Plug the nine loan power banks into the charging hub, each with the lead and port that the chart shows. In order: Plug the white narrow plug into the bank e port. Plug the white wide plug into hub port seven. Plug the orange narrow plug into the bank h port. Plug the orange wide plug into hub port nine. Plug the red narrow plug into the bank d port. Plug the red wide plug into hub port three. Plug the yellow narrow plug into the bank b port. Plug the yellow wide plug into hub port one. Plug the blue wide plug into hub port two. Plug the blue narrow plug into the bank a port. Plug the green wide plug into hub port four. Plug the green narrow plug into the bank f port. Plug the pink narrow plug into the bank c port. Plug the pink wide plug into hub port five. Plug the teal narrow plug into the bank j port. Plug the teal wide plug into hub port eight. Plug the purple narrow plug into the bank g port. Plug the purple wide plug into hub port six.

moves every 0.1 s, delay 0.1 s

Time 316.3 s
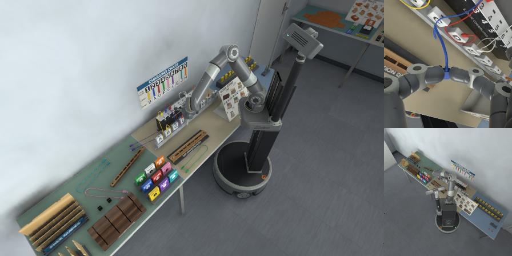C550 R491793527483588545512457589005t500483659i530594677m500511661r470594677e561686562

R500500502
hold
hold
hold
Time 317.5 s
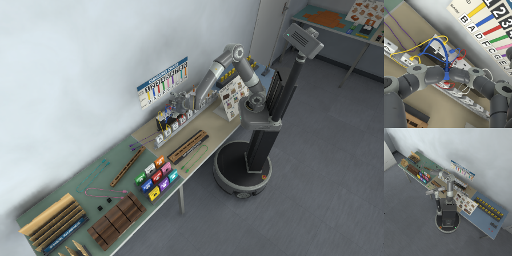C550 R466767525443563553521448583005t500483658i530594676m500511661r470595677e566682555

R450518489501497525500m500484491e465527487
R457535489497499526500e461534484
R466547489494500523500e461539482
R474553488492502518500e463543481
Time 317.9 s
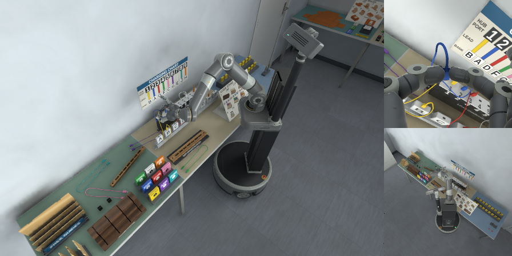C550 R445776521424539553536458583005t500483658i530595676m500511661r470595677e552693550

R482557488491506512500e466546478
R489559488490510508500e470547474
R495557489488516505500e475548472
R498553490485520503500e480547472
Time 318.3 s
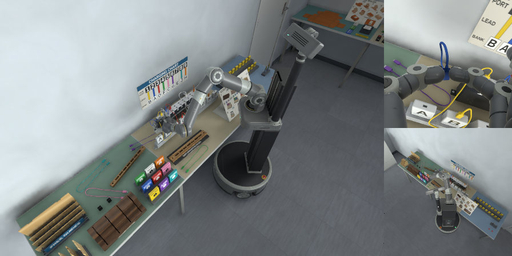C550 R438800516426534557553477582005t500483658i530595676m500511661r470595677e537712540

R500544492485520501500e486540477
R500532494487517500500e491531484
R501517496492510499500
R501506499497503499500
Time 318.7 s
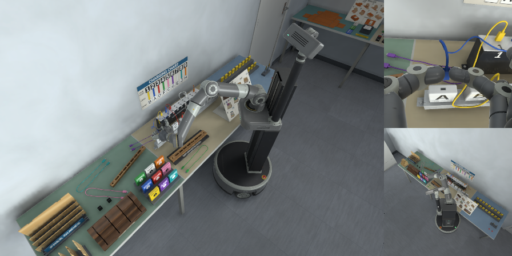C550 R438818513443546568574494567005t500483658i530595676m500511661r470595677e530730530

R501500500499500500500t500509495m500486492
Rt500506496i500499500m500491494
R499500500t500505497m500492496
R500506500501500502500
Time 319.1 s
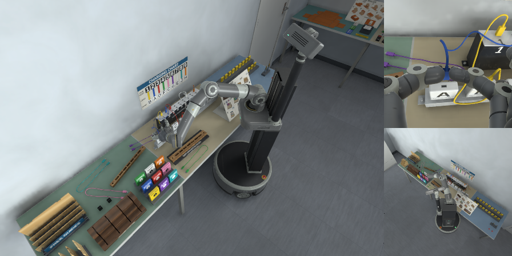C550 R438818513444547568575494566005t500483658i530594676m500511661r470595677e530731529

R501511499502501504500m500492495
R501514498502502504500i500501500
R501513499502502504500
R501510500502501503500
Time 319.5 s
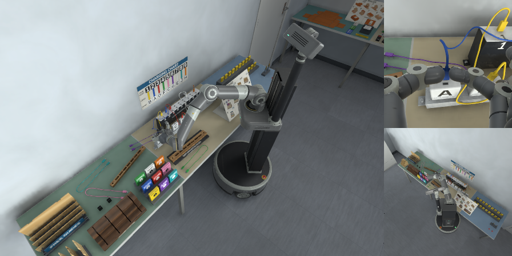C550 R438823512443542570577496564005t500483658i530594676m500511661r470595677e530735526

R501507501
R500504501
R500502500
R500502500
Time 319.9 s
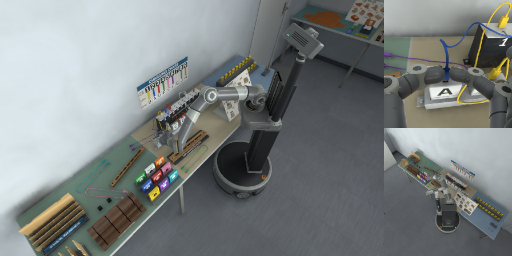C550 R439825512442540571577497564005t500483658i530595676m500511661r470595677e529738524

R500503500
hold
Rt500506497m500489494r500500499
Rt500507497m500488493
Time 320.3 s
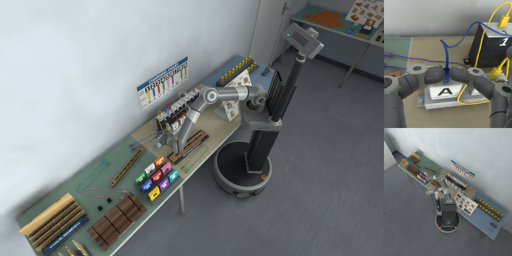C550 R439826512442540571577497564005t500483658i530595676m500512661r470595677e529739524

Rt500508496m500486492
Rt500510495m500484490
R501501500499497500500t500511494m500483489
R501500500499494500500
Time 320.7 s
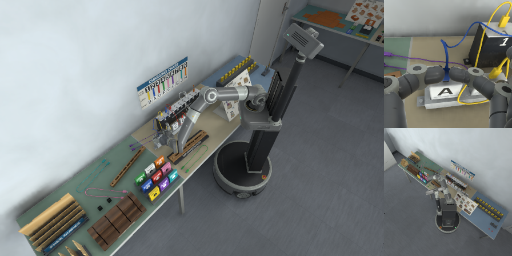C550 R439826512442540571576497564005t500483658i530595676m500511661r470595676e529739524

R501500501
R500502501500498500500t500509495m500485491r500499501
Ri500499500m500486492
Rm500485491
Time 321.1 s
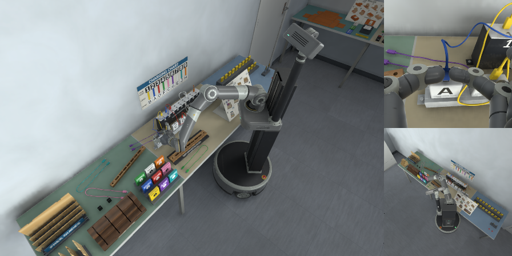C550 R439826512438540567573497568005t500483659i530595676m500511661r470595676e530736526

Rt500510494m500483490
R500502501t500511494m500483489
hold
R500501502500500500500
R501499502
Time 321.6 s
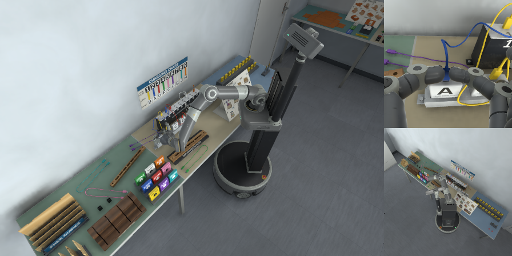C550 R439826512438541568573497568005t500483659i530594676m500511661r470595676e530736526

hold
hold
R500501501t500508495m500487492
R500501500499499499500
